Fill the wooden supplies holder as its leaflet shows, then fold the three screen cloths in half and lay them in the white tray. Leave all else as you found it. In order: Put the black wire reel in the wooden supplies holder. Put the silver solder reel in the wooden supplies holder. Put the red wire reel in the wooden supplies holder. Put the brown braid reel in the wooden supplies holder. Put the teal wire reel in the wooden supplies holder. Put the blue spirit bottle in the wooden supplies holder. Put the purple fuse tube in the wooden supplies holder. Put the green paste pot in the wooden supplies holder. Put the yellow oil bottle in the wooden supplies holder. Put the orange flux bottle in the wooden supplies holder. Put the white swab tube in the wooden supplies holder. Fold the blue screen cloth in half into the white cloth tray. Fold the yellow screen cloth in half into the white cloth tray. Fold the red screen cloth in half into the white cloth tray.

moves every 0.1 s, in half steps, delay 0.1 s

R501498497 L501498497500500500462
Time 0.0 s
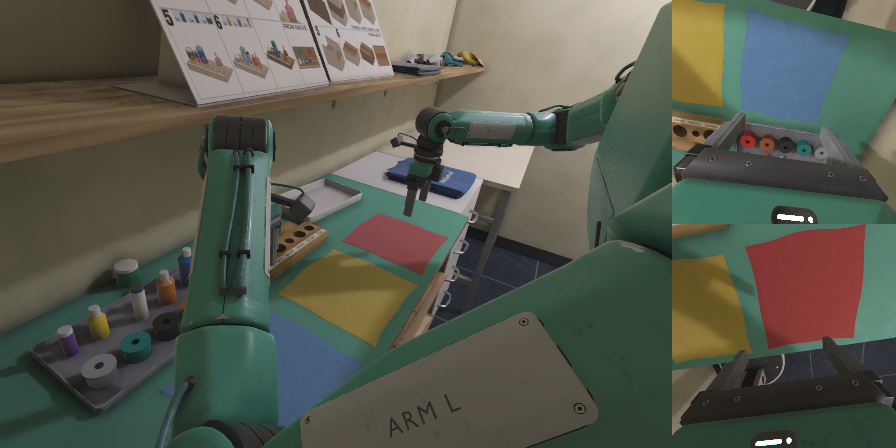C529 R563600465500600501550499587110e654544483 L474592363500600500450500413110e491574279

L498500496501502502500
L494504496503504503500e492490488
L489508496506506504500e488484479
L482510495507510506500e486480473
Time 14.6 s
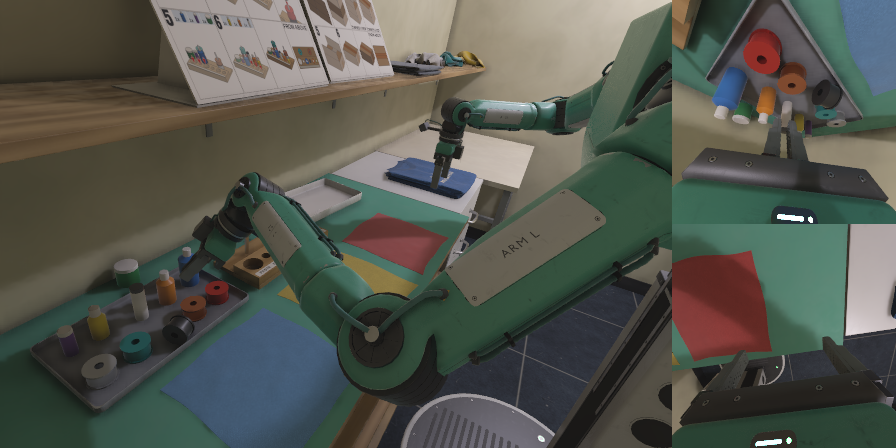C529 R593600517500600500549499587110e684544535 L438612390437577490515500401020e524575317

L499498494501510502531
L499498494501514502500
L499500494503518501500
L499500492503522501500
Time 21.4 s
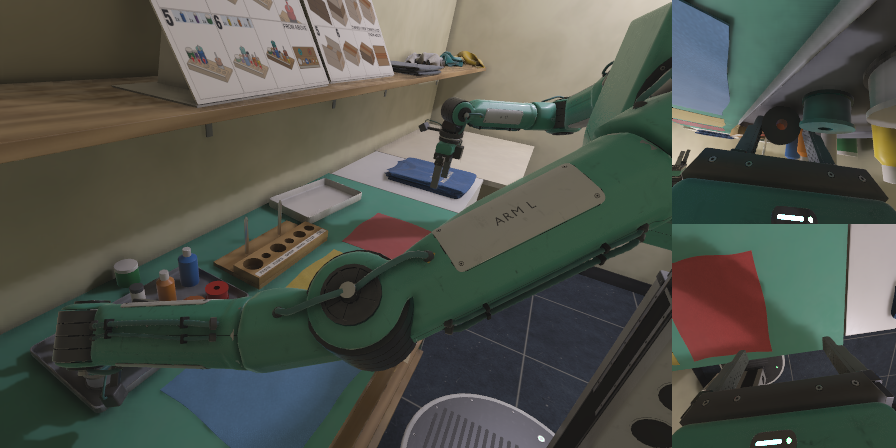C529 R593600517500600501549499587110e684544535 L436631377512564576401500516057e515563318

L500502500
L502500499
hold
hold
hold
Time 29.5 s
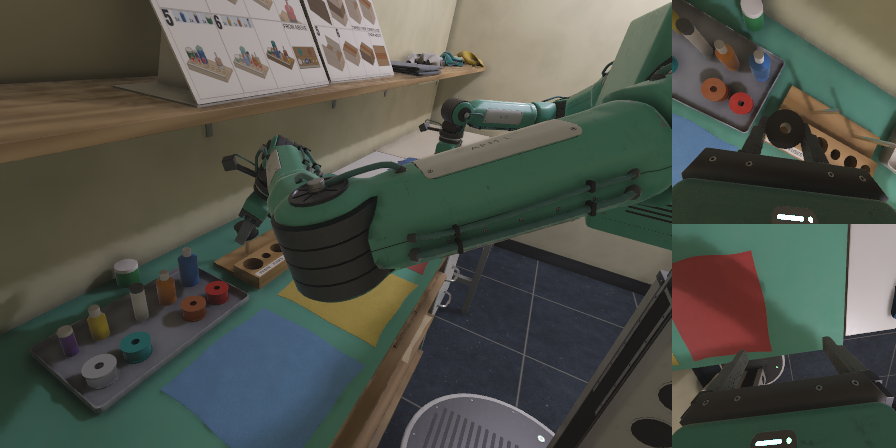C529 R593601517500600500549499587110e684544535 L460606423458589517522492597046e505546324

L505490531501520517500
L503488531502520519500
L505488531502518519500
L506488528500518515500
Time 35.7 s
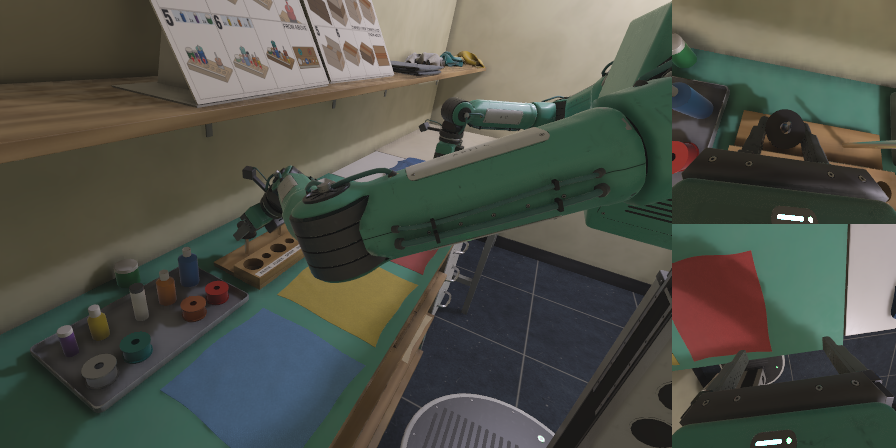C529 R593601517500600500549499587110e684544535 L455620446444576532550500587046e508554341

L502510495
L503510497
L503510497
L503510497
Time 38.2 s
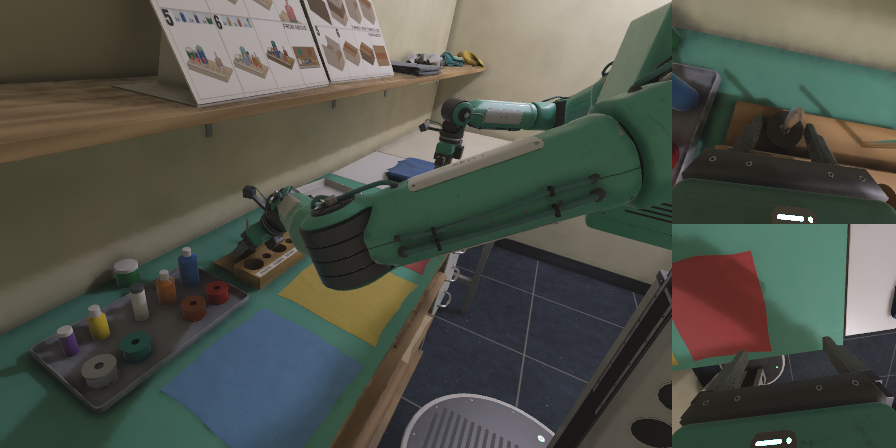C529 R593601517500600500549499587110e684544535 L455632446444577532550500587063e511559344

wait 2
L506492495
L513482490
L520472487499500498500
L523464483
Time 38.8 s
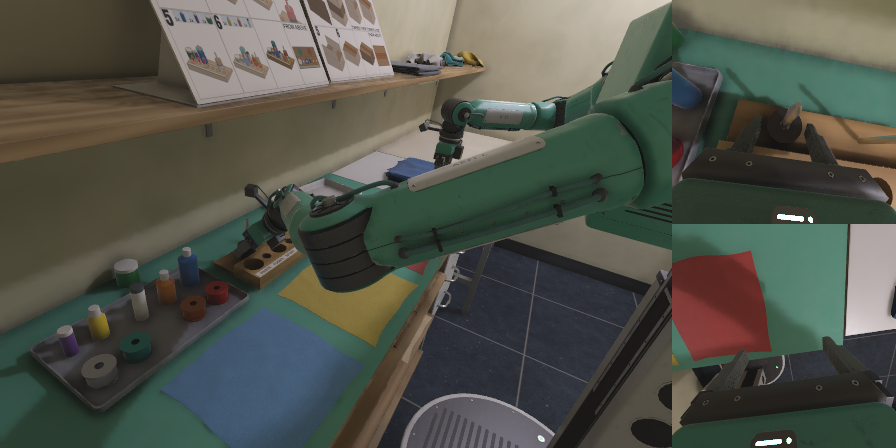C529 R593601517500600500549499587110e684544535 L456630445444577532550500587063e511558342

L531456482499500498500
L535450476498498496500
L528450465500494496500
L514458448500488496500
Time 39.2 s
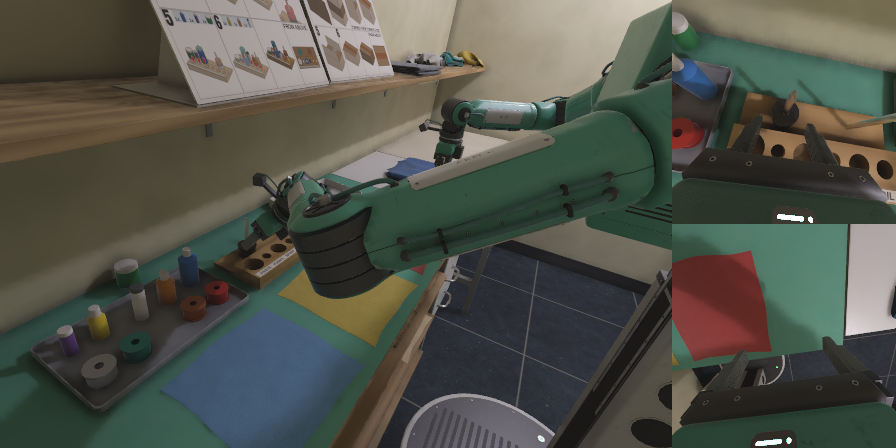C529 R593601517500600500549499587110e684544535 L463620441446578531549500587063e509555336

L491474430500480496500
L470488419499472494500
L460496411499468494500
L457498409500468496500
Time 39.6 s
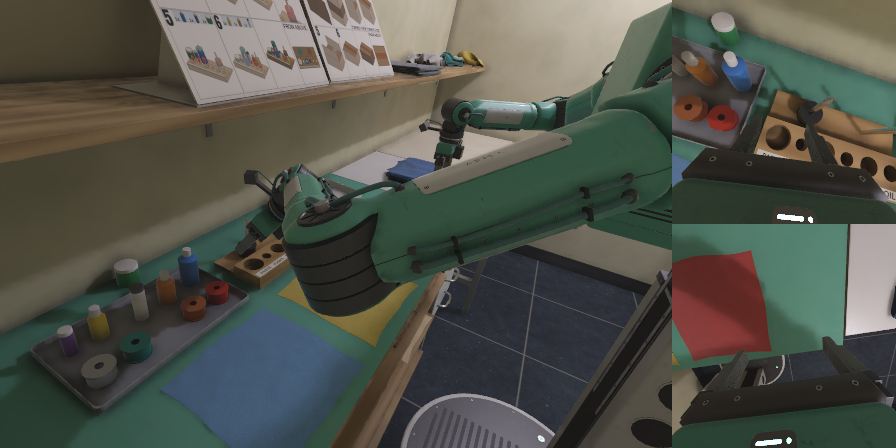C529 R593600517500600500549499587110e684544535 L461616429445580524537499593063e508552326

L457496409498468496500
L460498411498468496500
L460496411500468496500
L459498409500466496500e501486469
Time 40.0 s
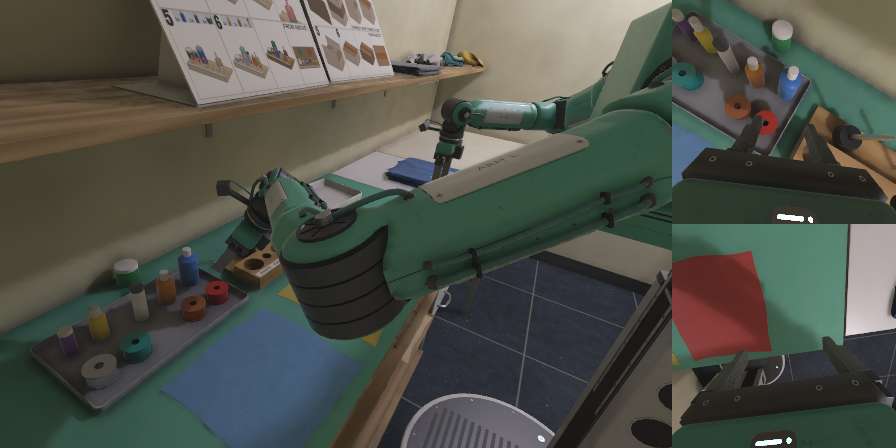C529 R593600517500600500549499587110e684544535 L451616408444582509512498599063e508551317

L459498409499466494500
L460496411499468494500
L460496411500468496500
L463496412498468496500
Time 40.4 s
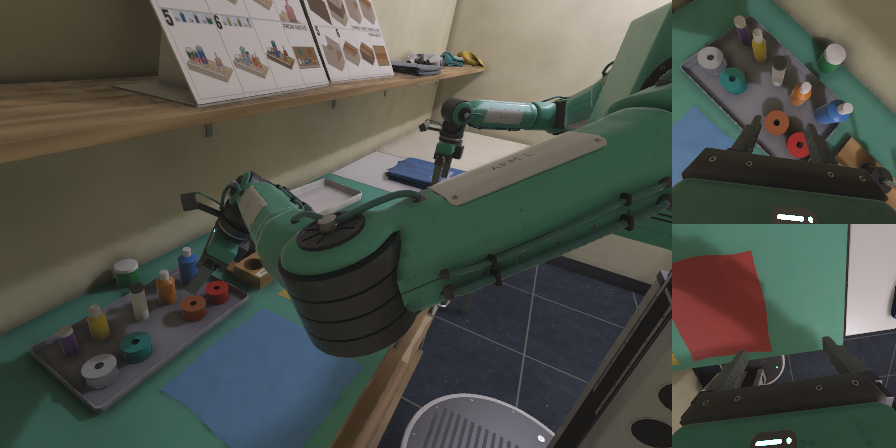C529 R593600517500600500549499587110e684544535 L442615390447584496489498599063e509548310

L463498412498468496500
L461496412500468496500
L461500412500468496500
L458502416498468496500
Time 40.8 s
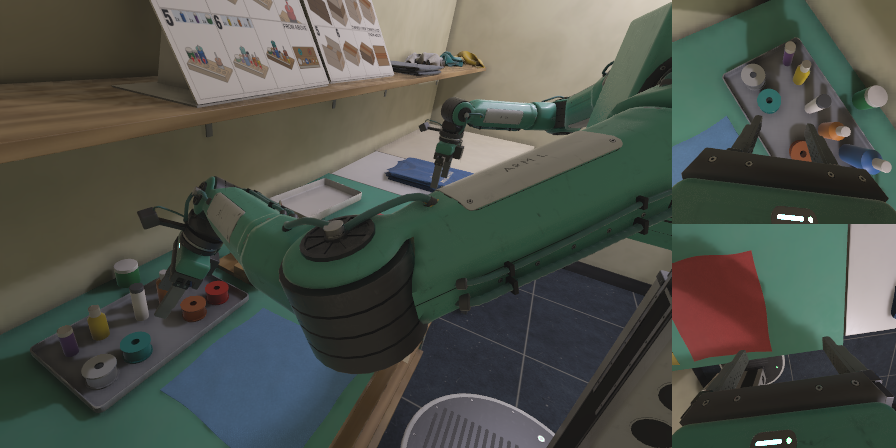C529 R593600517500600500549499587110e684544535 L433615372452586484466499594063e510546305

L453508420499466498500
L450514426500466500500
L454518435500470500500
L461520447500476500500
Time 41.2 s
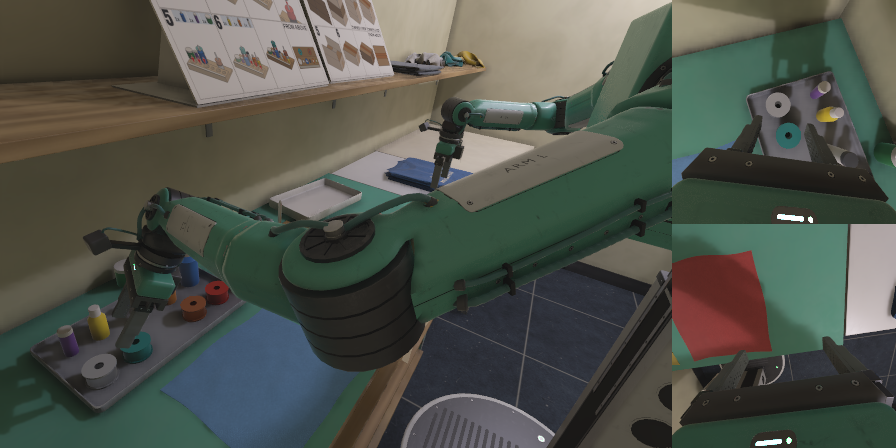C529 R593600517500600501549499587110e684544535 L423618356459587473445500583063e510546306

L471520460498484501500
L479520472498490501500
L486520482
L493518490501498502500
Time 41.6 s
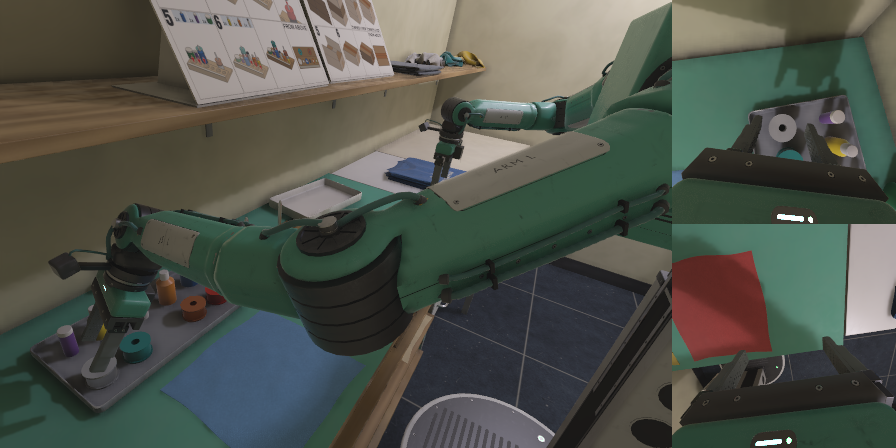C529 R593600517500600501549499587110e684544535 L417623348462587468436501577063e509548311

L498510496
L501502497
hold
hold
hold
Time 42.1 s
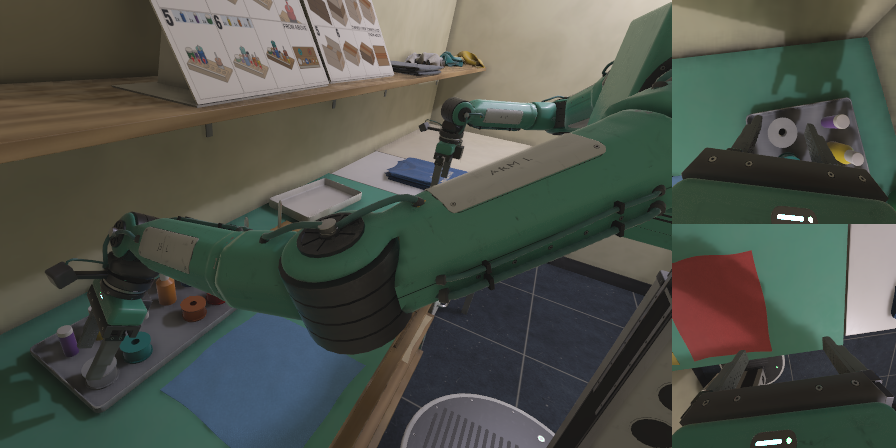C529 R593600517500600501549499587110e684544535 L416625348462587468436500577063e509549312

hold
hold
L503496501
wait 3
L502500499
L502502499
L502504499
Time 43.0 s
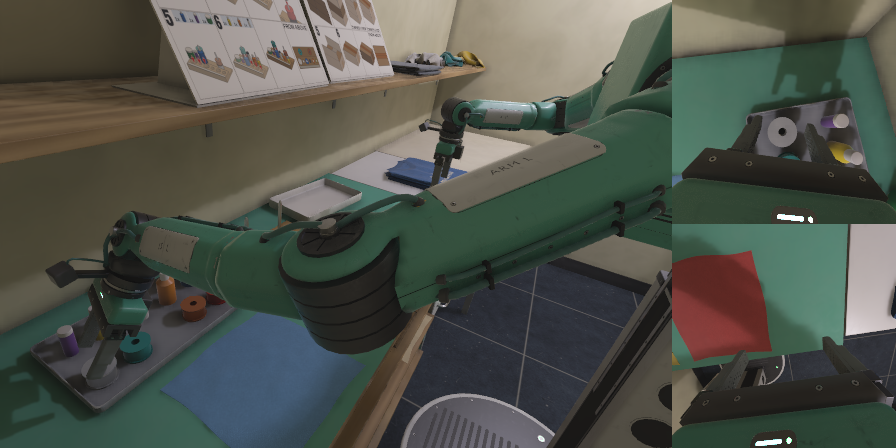C529 R593600517500600501549499587110e684544535 L416625348462587468436500577063e509549312

L502504499
L502506499
L503508501
L503508501
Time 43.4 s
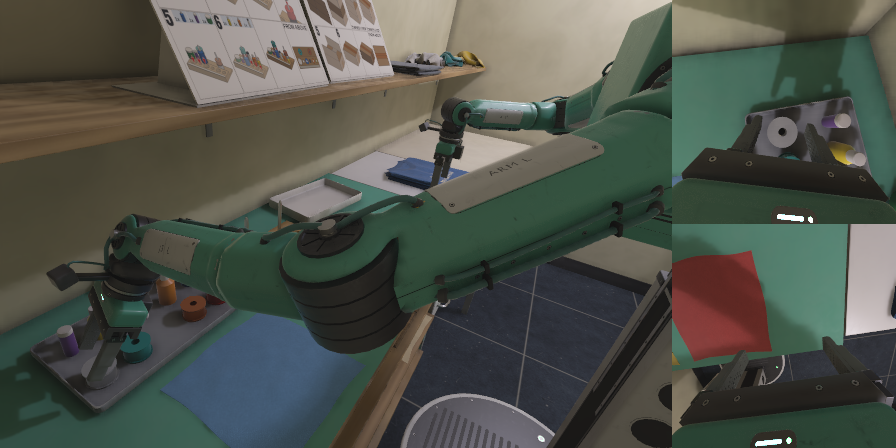C529 R593600517500600501549499587110e684544535 L416626348462587468436500577063e509550313

L503508501
L503510501
L503510501
L503510501
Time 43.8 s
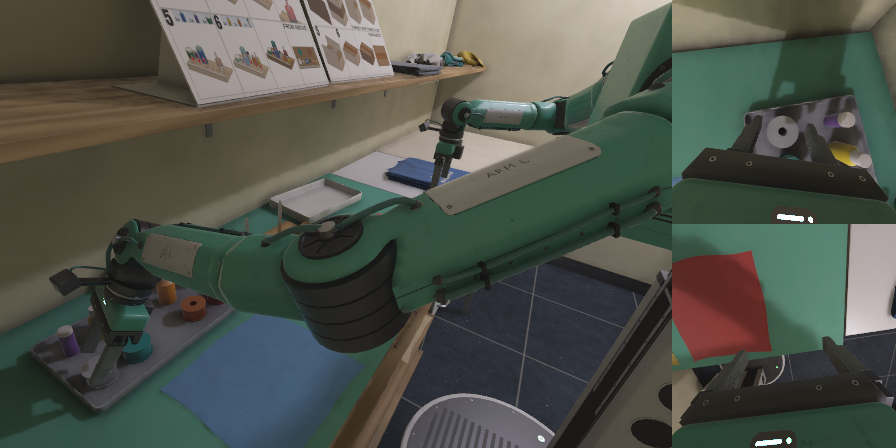C529 R593600517500600501549499587110e684544535 L416628348462587468436500577063e509551314

L503510501
L503510501
L502508499
L504510498
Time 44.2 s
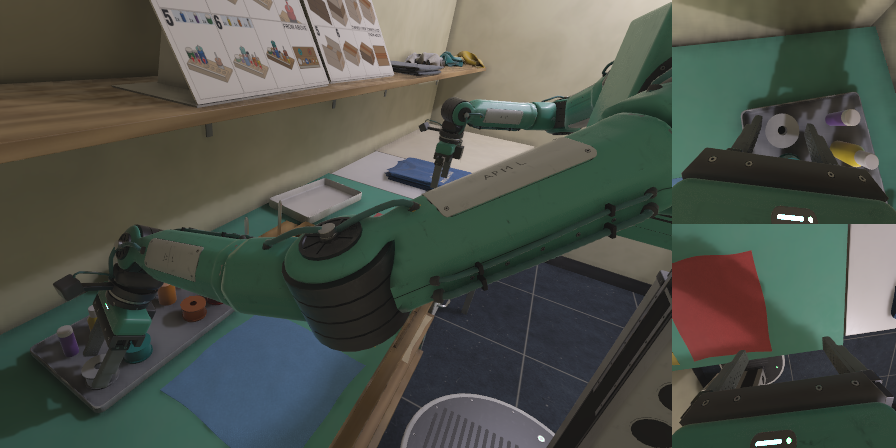C529 R593600517500600501549499587110e684544535 L416631349462587468436500577063e509552316

L504510498
L503510501
L503506501
L503506501
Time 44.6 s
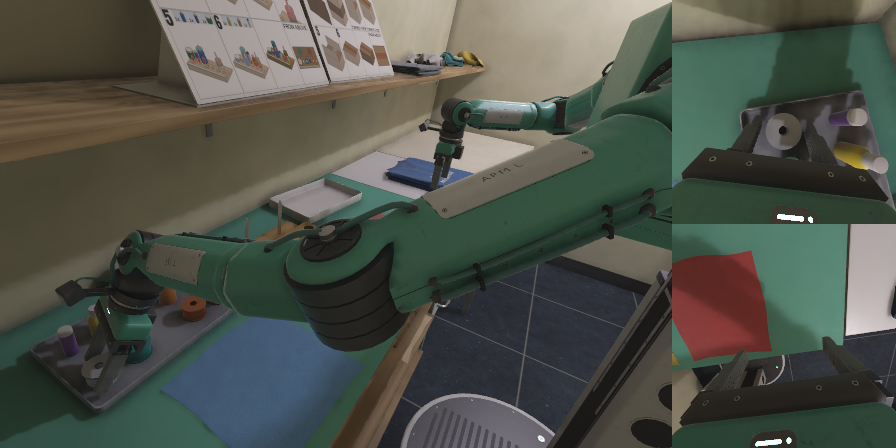C529 R593600517500600501549499587110e684544535 L416634349462587468436500577063e510553317

hold
L502502499
hold
hold
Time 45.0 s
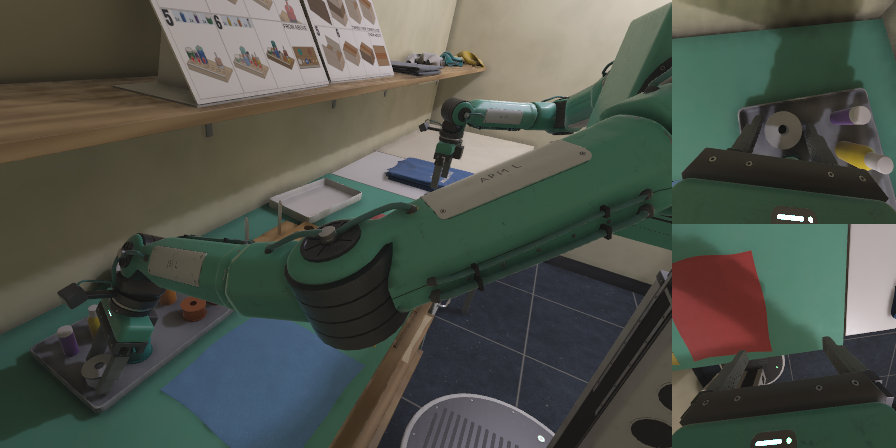C529 R593600517500600501549499587110e684544535 L416635349462587468436500577063e510554318

hold
L502496499500500500460
L502496499500500500460e495494509
L502498499500500500460
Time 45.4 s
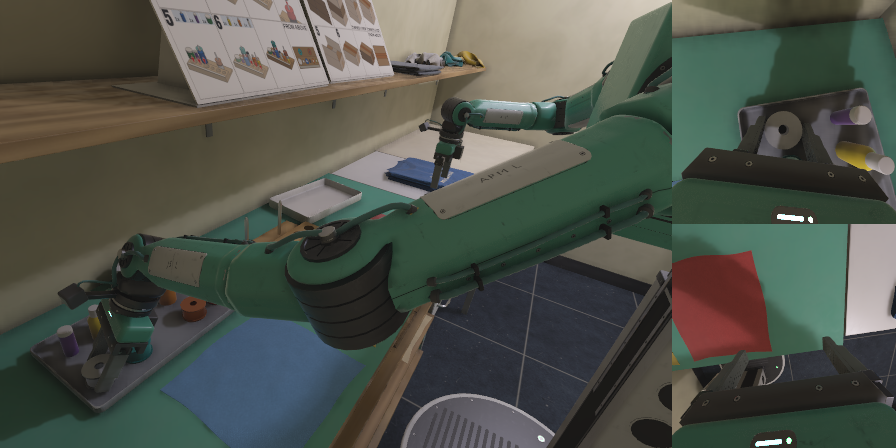C529 R593600517500600501549499587110e684544535 L416635349462587468436500577046e510554318

L501498497500500500490
L502498499500500500490
L502498499500500500490
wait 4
L502492499
L502486499
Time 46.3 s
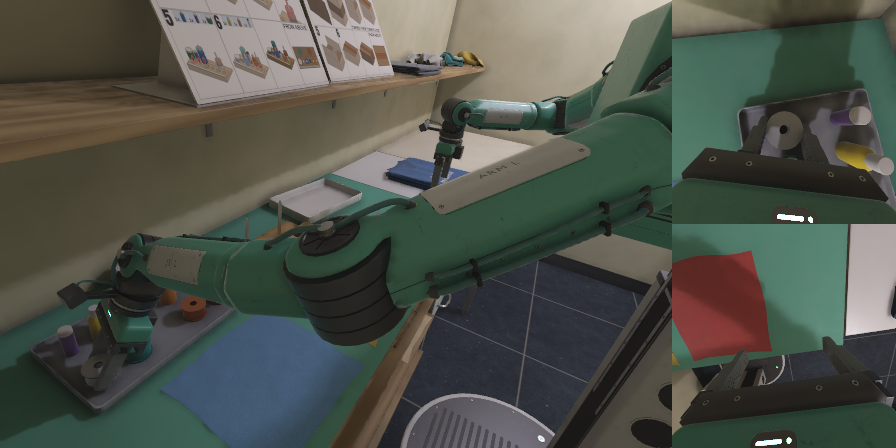C529 R593600517500600501549499587110e684544535 L416635349462587468436500577046e509553318

L502482499
L504482498
hold
L502492499
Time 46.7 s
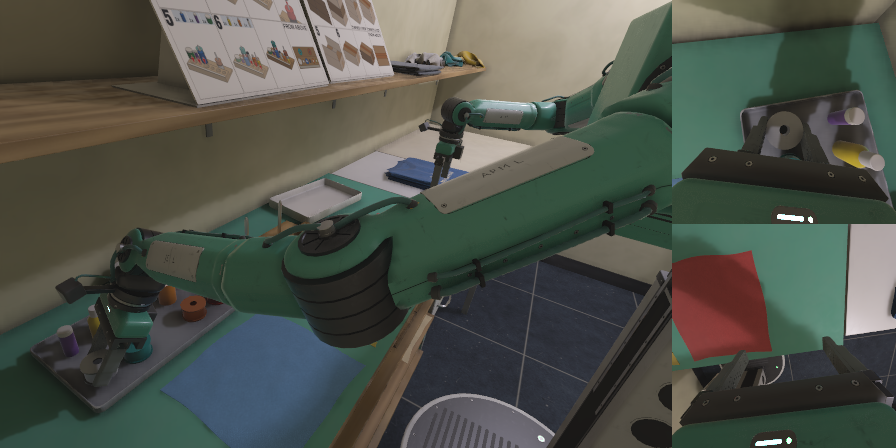C529 R593600517500600500549499587110e684544535 L416632349462587468436500577046e509552316

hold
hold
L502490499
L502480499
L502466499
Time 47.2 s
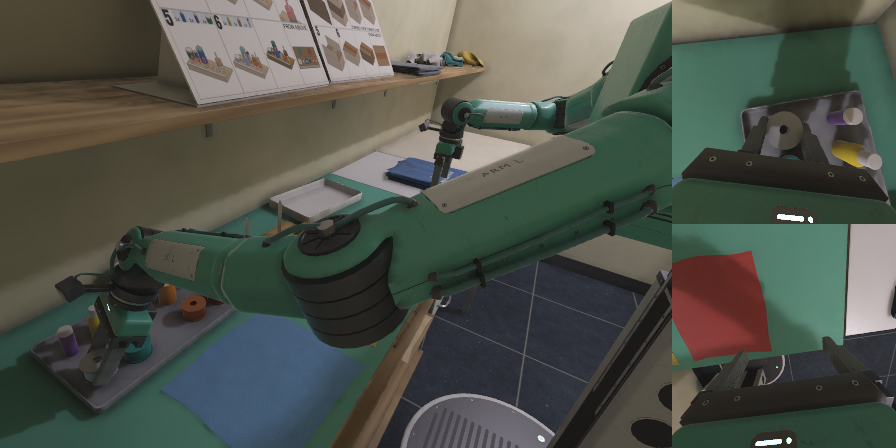C529 R592600517500600500549499587110e684544535 L416631349462587468436500577046e509551316

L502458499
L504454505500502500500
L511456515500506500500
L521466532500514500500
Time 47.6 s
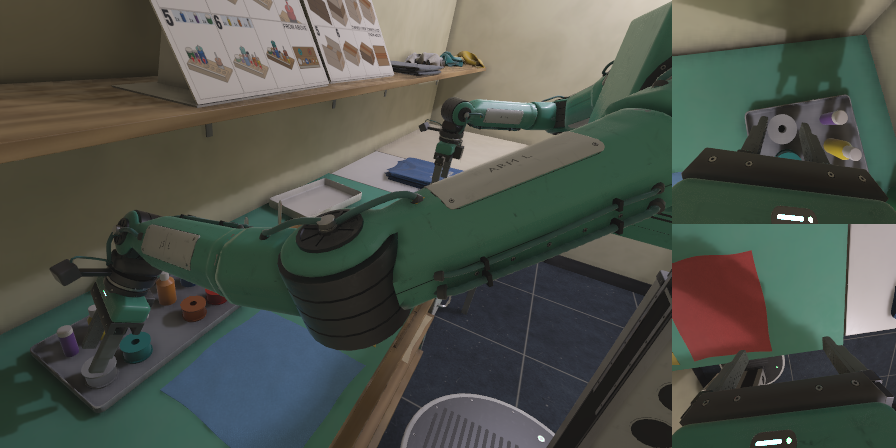C529 R593600517500600501549499587110e684544535 L417624349462587468436500577047e509548312

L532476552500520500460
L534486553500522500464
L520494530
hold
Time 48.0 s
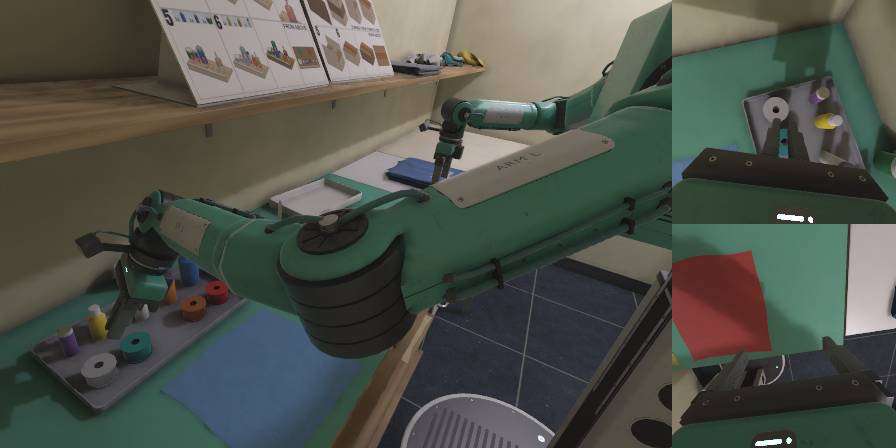C529 R593600517500600500549499587110e684544535 L422618358458586473446500584001e509547309

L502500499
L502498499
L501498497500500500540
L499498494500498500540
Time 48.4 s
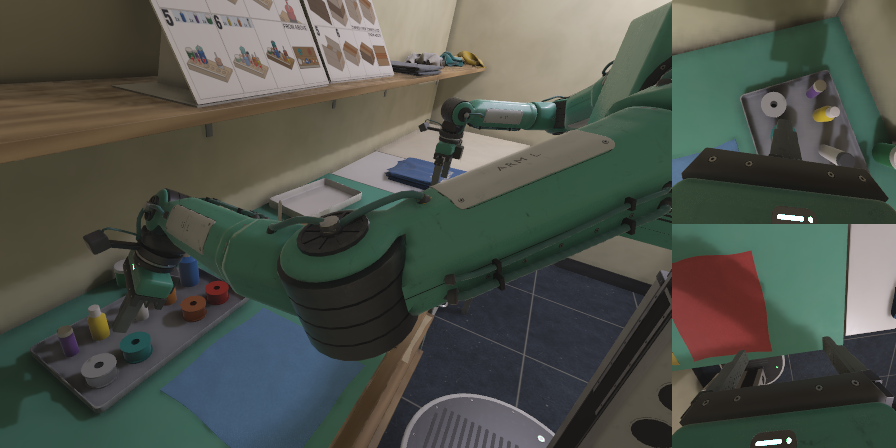C529 R592600517500600500549499587110e684544535 L423619359457587474447500585000e509547309

L496498491500496500540
L493498485500494500540
L492500482500492500523
L487500475500490500500
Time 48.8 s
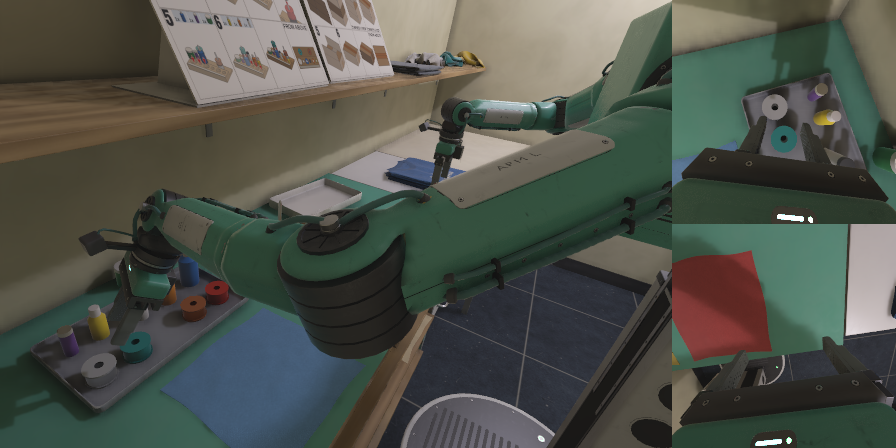C529 R593600517500600500549499587110e684544535 L422619358458587473445500584060e509547309

L485500472500490500500
L484502468500488500500
L484508470501488502500
L488518479501492502500
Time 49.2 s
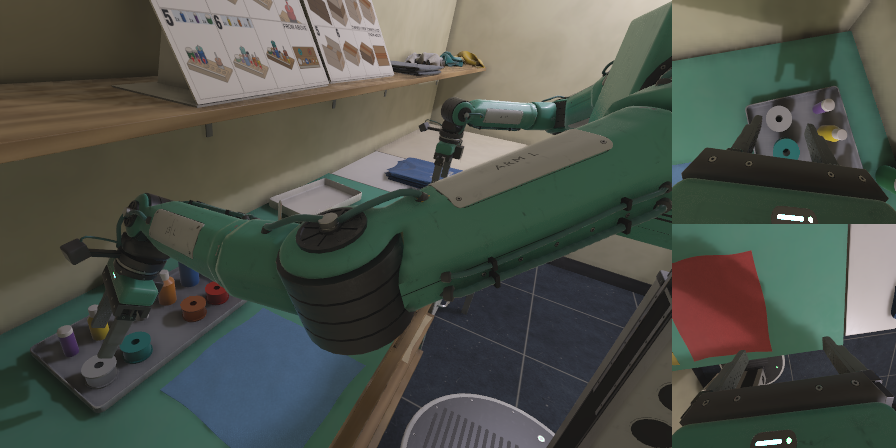C529 R593600517500600501549499587110e684544535 L418619352461587469439500579063e509547310

L494528487500496500500
L499536494500498500500
L500540496
L501536497
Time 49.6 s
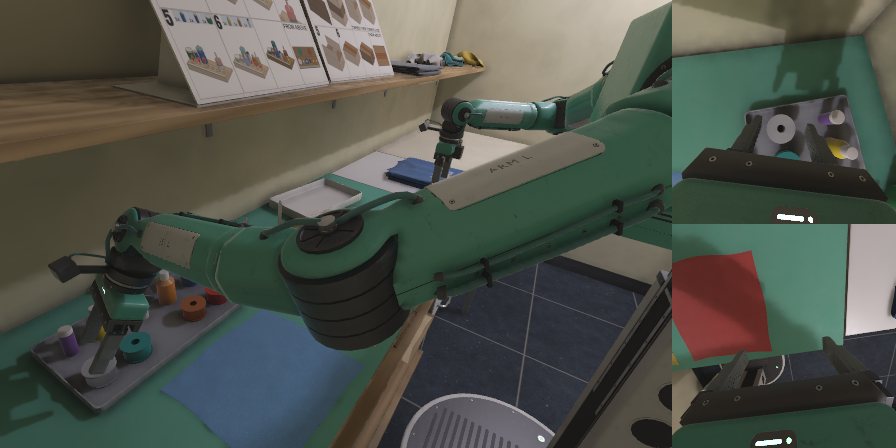C529 R593600517500600501549499587110e684544535 L416625349462587468436500577063e509549313

L502530499
L501524497
L501520497
L502514499
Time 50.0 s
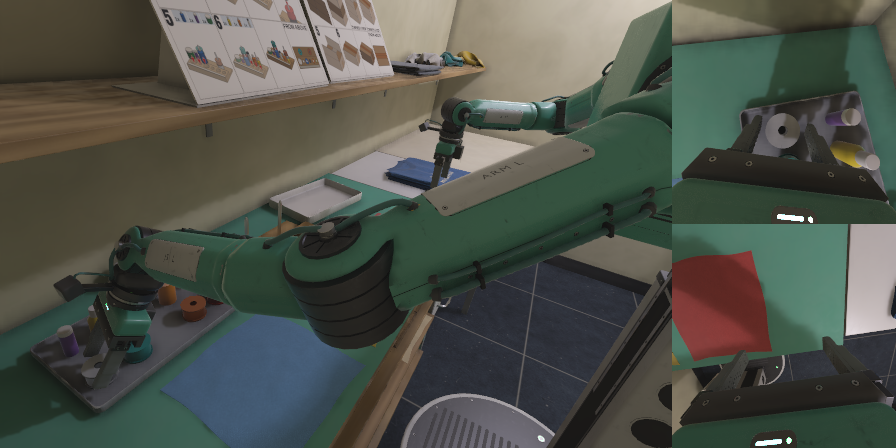C529 R593600517500600501549499587110e684544535 L416632349462587468436500577063e509552317

L502510499
hold
hold
hold
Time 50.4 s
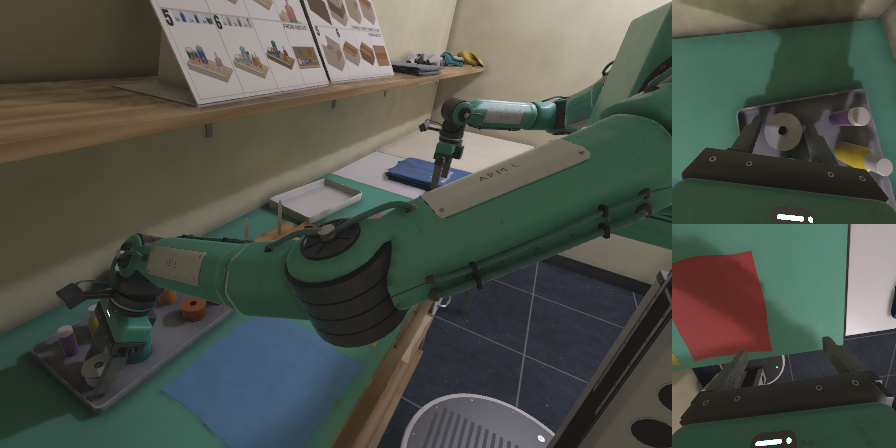C529 R593600517500600501549499587110e684544535 L416635349462587468436500577063e510554318

L501498497500500500460
L502498499500500500460
L502498499500500500460
L502498499500500500490
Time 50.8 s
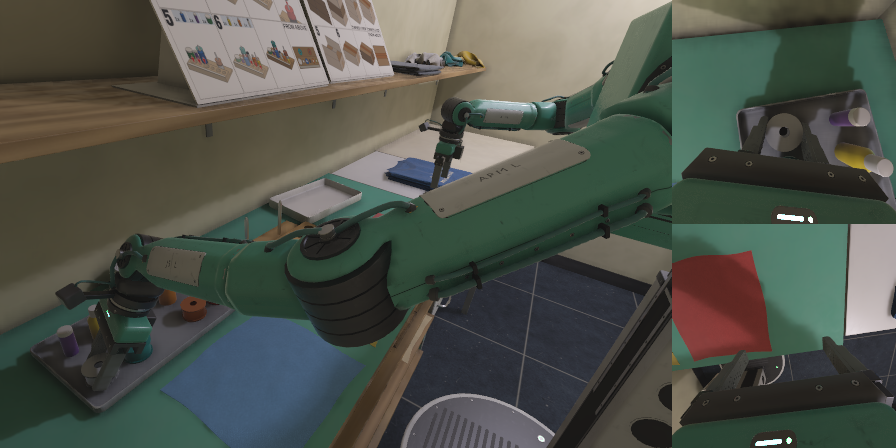C529 R593600517500600501549499587110e684544535 L416635349462587468436500577046e510554318

L502498499500500500490
L502498499500500500490
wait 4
L502494499
L502492499
L502486499
L504484498
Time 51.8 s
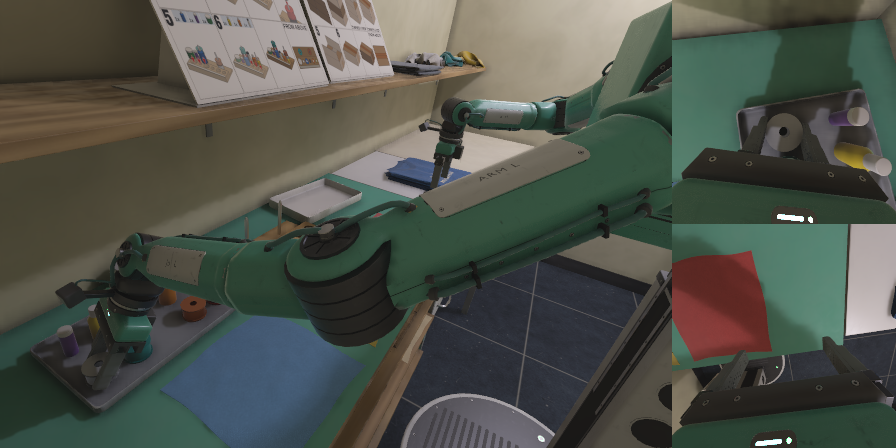C529 R593600517500600500549499587110e684544535 L416635349462587468436500577046e510553318

L502480499
L502476499
L502472499
L502470499
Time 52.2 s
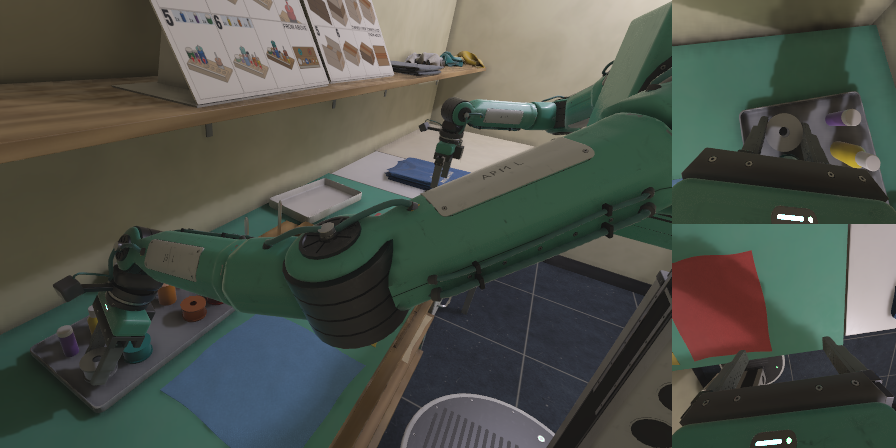C529 R593600517500600501549499587110e684544535 L416631349462587468436500577046e509552316

L502470499
L502470499
L502472499
L502476499
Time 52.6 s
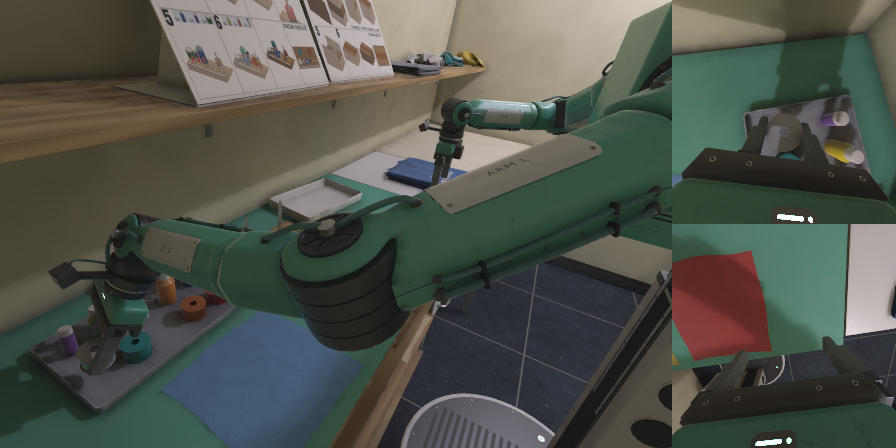C529 R593600517500600501549499587110e684544535 L416625349462587468436500577046e509550314

L502480499
L502482499
L502486499
L504490498
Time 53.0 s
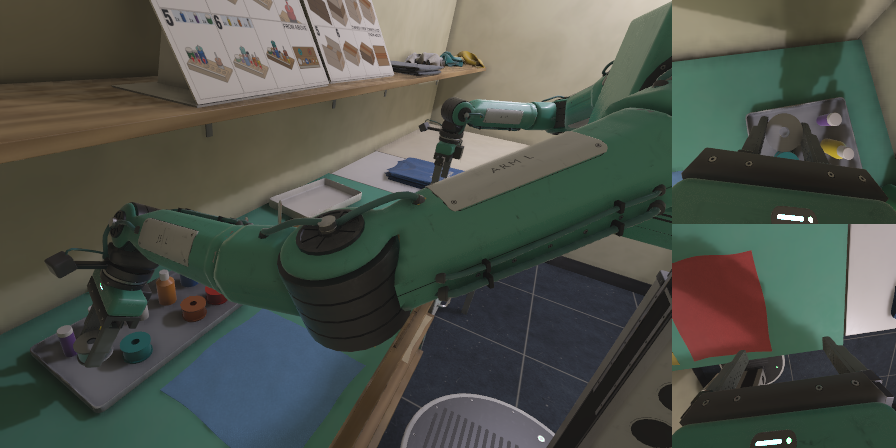C529 R593600517500600501549499587110e684544535 L416621349462587468436500577046e509548312

hold
L502496499
hold
hold
L504496505
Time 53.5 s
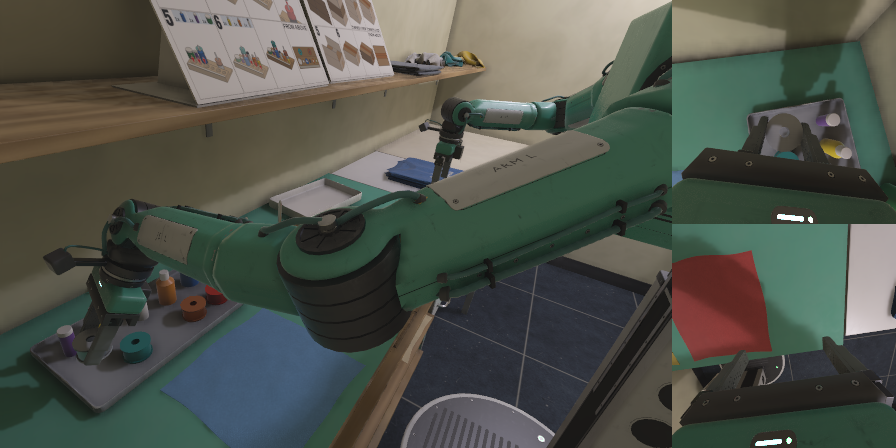C529 R593600517500600501549499587110e684544535 L416620349462587468436500577046e509548312

L509496511501504502500
L513496518501508502500
L516498521500510500500
L519498529500512500500e498496501
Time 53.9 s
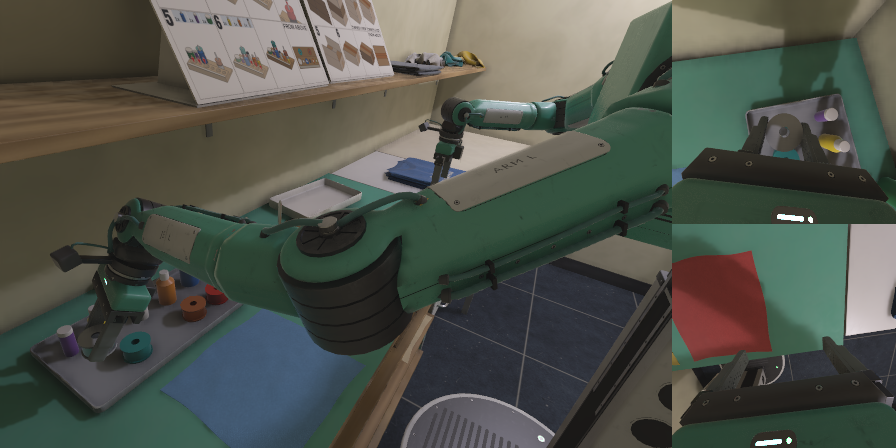C529 R592600517500600500549499587110e684544535 L417620351460586469438500578046e509548311

L524498535500514500500
L527496541500516500500
L530498548500520500500
L533498555500522500500
